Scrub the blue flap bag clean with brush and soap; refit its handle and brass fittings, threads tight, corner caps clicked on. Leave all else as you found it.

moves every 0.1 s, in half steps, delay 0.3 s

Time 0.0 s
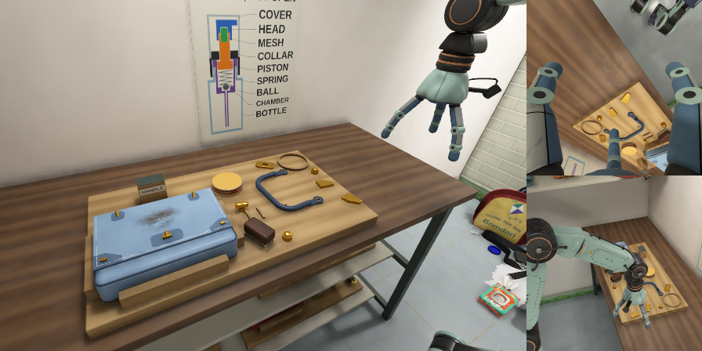C534 R594565391500600500433500426142t500418647i571541647m429541647e632458327

hold
B500501499
B501504498
B503508495
B504512493
B505515491
B507518488
B508522486
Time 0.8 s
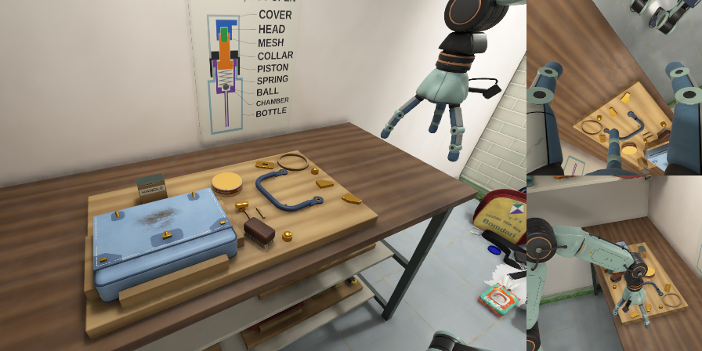C534 R594565391500600500432500427142t500418647i571541647m429541647e630458326

B509526484
B510528482
B511530481
B511533480
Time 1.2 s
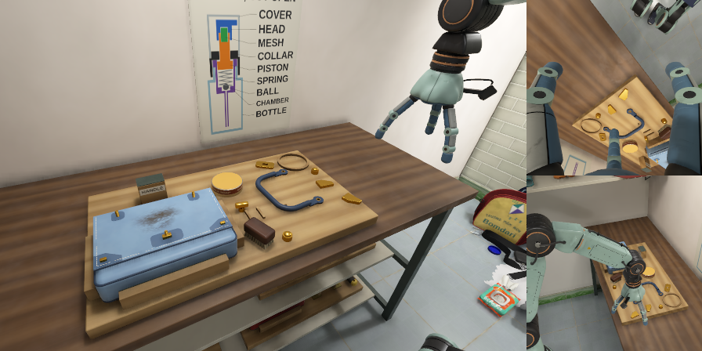C534 R589565389500600500430500429142t500418647i571541647m429541647e624458323

B512535478
B513536477
B513537477
B514538476
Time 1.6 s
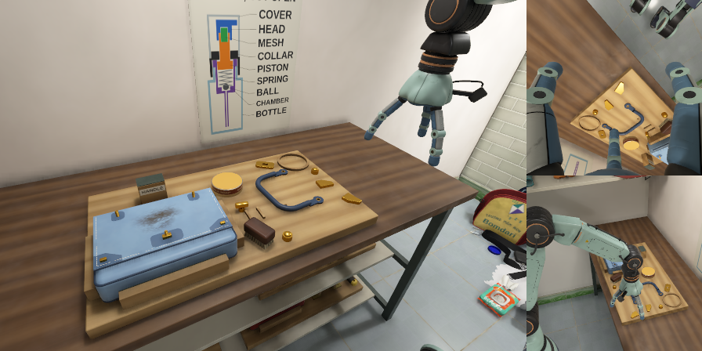C534 R582565386500600500426500433142t500418647i571541647m429541647e612458317

B514538476
B514538476
B513537477
B513537477
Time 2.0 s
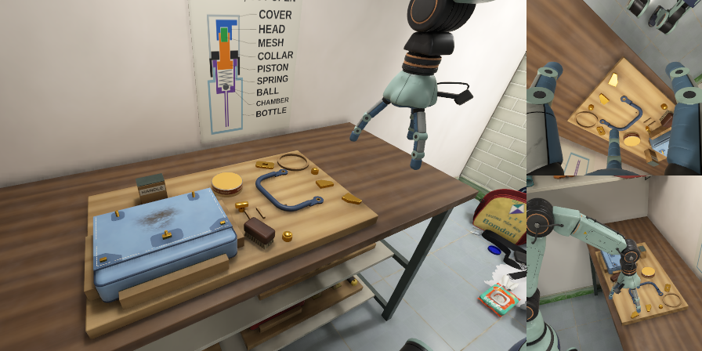C534 R572565382500600500421500438142t500418647i571541647m429541647e598458312

B513535477
B512534478
B511532480
B511530481
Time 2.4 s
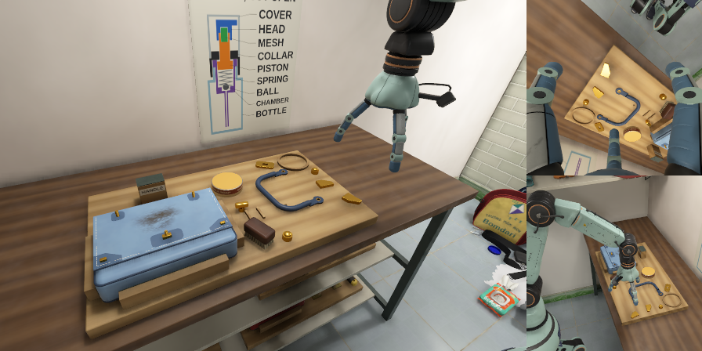C534 R562565379500600501417500444142t500418647i571541647m429541647e583458307

B510527483
B509525484
B507522487
B506518489
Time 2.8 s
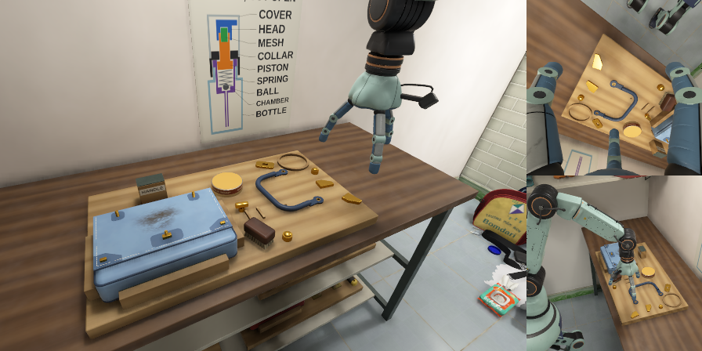C534 R553565377500600501414500450142t500418647i571541647m429541647e570458304

B505515491
B504511493
B503507495
B501503498
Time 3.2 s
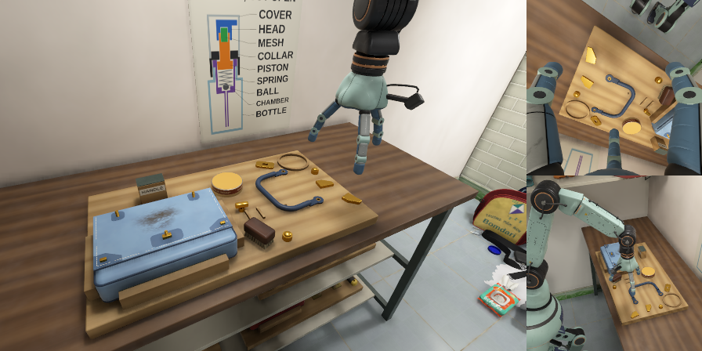C534 R547565376500600501412500453142t500418647i571541647m429541647e560458303

hold
hold
hold
hold
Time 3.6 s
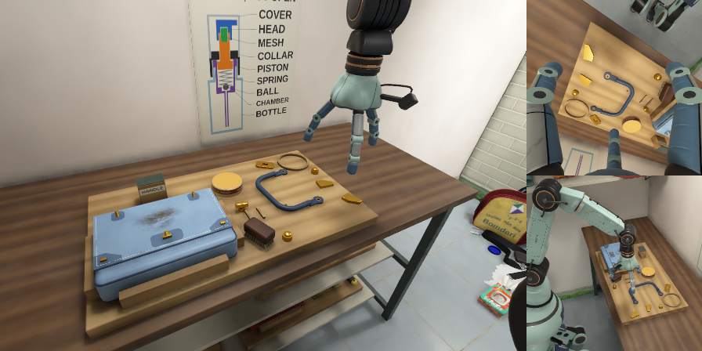C534 R545565376500600501411500455142t500418647i571541647m429541647e557458302

R496502498t500508500i493496500m507496500
R491506495t500512500i490494500m510494500
R482510491500502500500t500511500i490494500m510494500
R474514488t500509499i491495499m509495499
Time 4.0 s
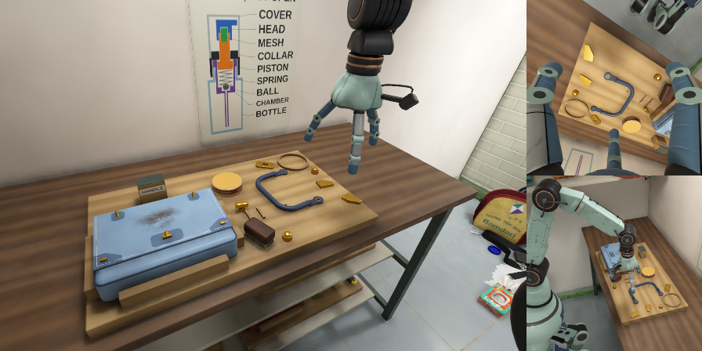C534 R545565376500600501411500455142t500418647i571541647m429541647e557458302

R470516486500502500500t500506500i491495500m509495500
R472516484500502500500t500505500i490495500m509495500
R472516484500502500500t500505500i490494500m510494500
R469516484500502500500t500507500i490494500m510494500
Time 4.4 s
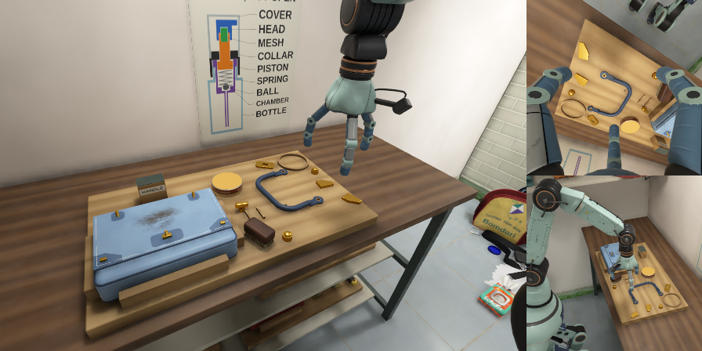C534 R541567374500600501410500455121t500431647i559534647m441534647e556458302

R469516484500504500500t500508500i490494500m510494500
R469518484t500508500i490494500m510494500
R470518486498502501500t500508500i490494500m510494500
R470516486498502501500t500508500i490494500m510494500
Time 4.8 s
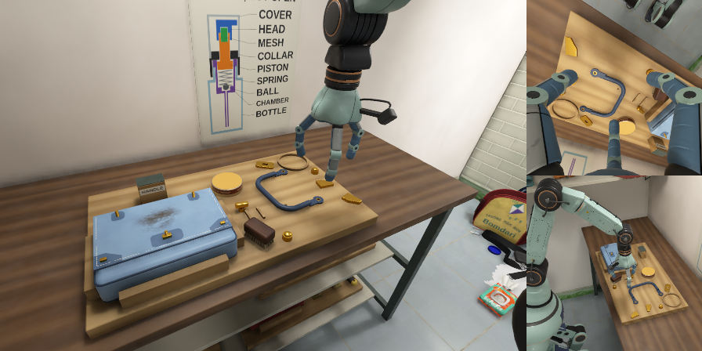C534 R535570371500600501410501457098t500438647i548527647m452527647e555458303

R469516484t500509500i495497500m505498500
R469516484500502500500t500511500i496498500m504498500
R469518484t500512500
R470516486501504502500t500502500i494497499m506497499
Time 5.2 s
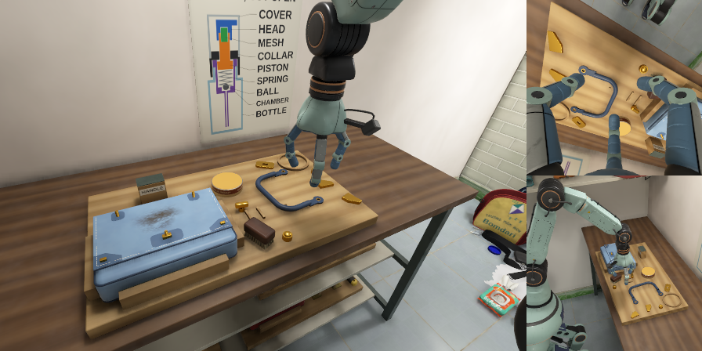C534 R528574368500600500409500459074t500448647i536521647m464521647e553459304

R470516486t500506499i488493497m512493497
R470516486500502500500i496498499m504498499
R469518484t500510498i494496498m506496498
R469518484498502501500t500501500i507504501m494503501
